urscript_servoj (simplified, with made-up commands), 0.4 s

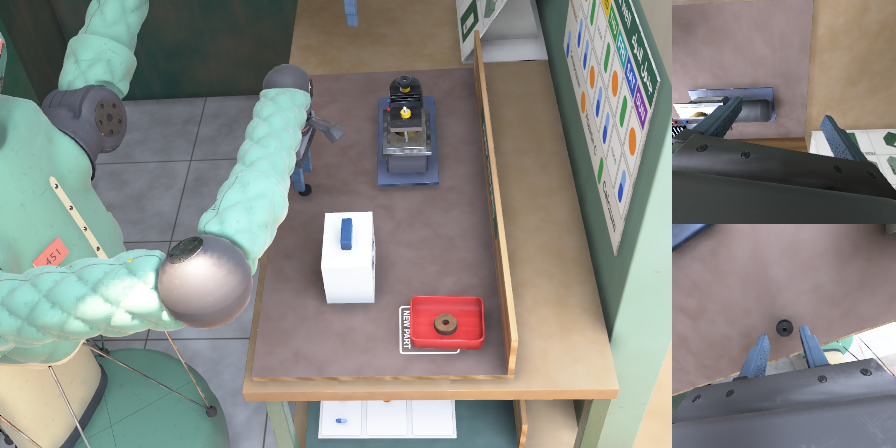R joints 111 0 -96 106 -71 79 99, 501 293 59, 0 0 -100, 9 -100 0, 42. L joints 16 113 -1 111 117 -96 19, 533 619 237, 0 0 -100, 0 100 0, 110. Torso joints 473. Camera 1005 -724 1125, -27 62 -73, 95 31 -9
right: servoj([1.9393, -0.0079, -1.6669, 1.8501, -1.2457, 1.3752, 1.7209])
right: rq_move(157)
left: servoj([0.2810, 1.9791, -0.0125, 1.9308, 2.0364, -1.6822, 0.3271])
left: rq_move(0)
set_torso([0.473])

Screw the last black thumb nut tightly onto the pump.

right: servoj([1.9208, -0.0121, -1.6897, 1.8549, -1.2702, 1.3562, 1.7270])
left: servoj([0.2800, 1.9792, -0.0121, 1.9305, 2.0364, -1.6819, 0.3269])
